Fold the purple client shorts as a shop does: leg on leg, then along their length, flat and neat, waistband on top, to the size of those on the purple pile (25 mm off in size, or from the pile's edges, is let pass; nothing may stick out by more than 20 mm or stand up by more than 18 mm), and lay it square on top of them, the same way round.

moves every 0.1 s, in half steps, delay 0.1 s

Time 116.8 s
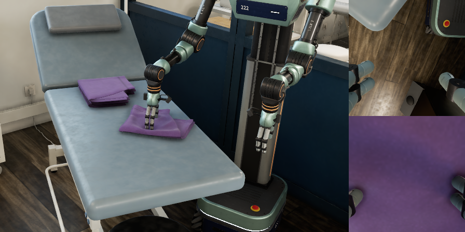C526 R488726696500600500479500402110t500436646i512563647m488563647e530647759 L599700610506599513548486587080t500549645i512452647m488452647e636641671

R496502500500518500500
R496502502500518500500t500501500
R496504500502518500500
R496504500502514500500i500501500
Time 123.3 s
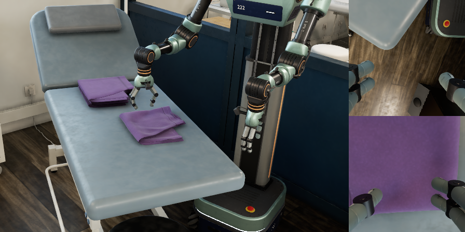C526 R474709704500600500406500467060t500461645i512538646m488538646e522644767 L583700609507599512556486582080t500549645i512452647m488452647e627641667

R500500502 B525483427
B527482422
B528482419
B527482420
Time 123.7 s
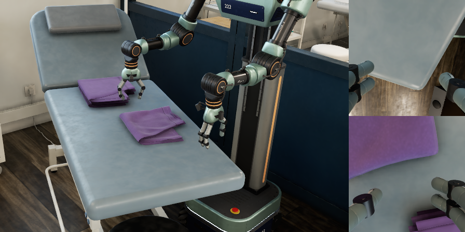C526 R457709729500600500401500487060t500461645i512538646m488538646e517644779 L544700613510599510571486569080t500549645i512452647m488452647e601641662

B526483423
B524484428
B522486435
B519488445
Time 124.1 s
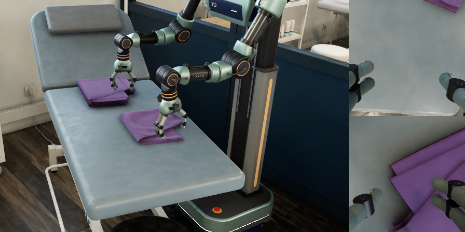C526 R446710758501600500400501508060t500461645i512538646m488538646e516644795 L506700626512599508584486552080t500549645i512452647m488452647e571641661

B515491457
B510494471
B505497485
hold
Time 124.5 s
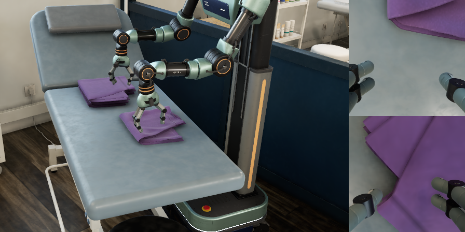C526 R443710774501600499402501520060t500461645i512538646m488538646e517644804 L487701636513599506590485542080t500549645i512452647m488452647e554641664

hold
hold
hold
hold
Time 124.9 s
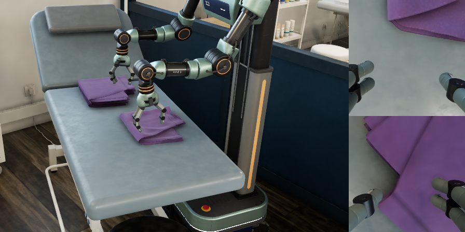C526 R443709774500600500402500520060t500461645i512538646m488538646e517644804 L488700636513599506590486542080t500549645i512452647m488452647e553641664

hold
hold
hold
R507500468496492498500t500505500i500495500m500495500 L498504508502500502500t500496500i500505500m500504500
